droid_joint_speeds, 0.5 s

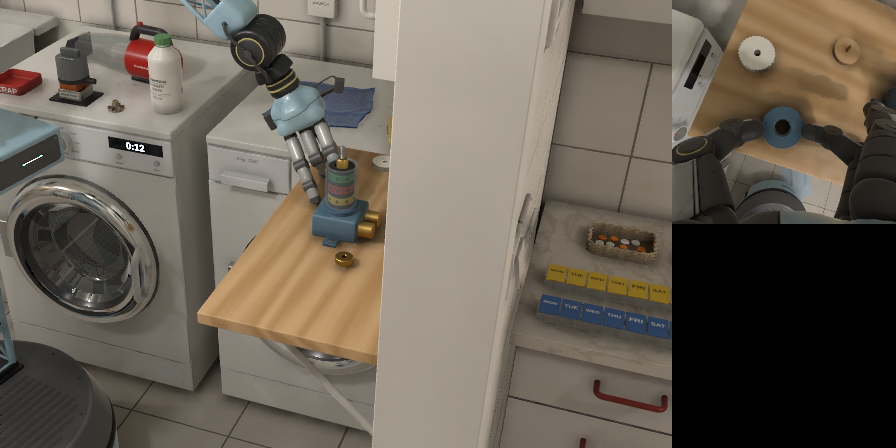R joints -55 31 -28 106 26 17 72, 724 394 987, 47 18 -86, 47 -88 7, 45, tips 0 -37 160, 30 108 169, 0 32 161, -30 114 166. Torso joints 460. Base. Camera 1459 -909 1799, -41 74 -53, 87 50 2

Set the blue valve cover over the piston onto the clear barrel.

[-0.17, -0.20, -0.24, -0.03, -0.19, 0.26, 0.10, 0.80, 0.000, 0.004, -0.003, 0.000, -0.017, 0.009, 0.000, -0.005, -0.001, 0.000, -0.016, 0.010, 0.000, 0.000, 0.000, 0.000]
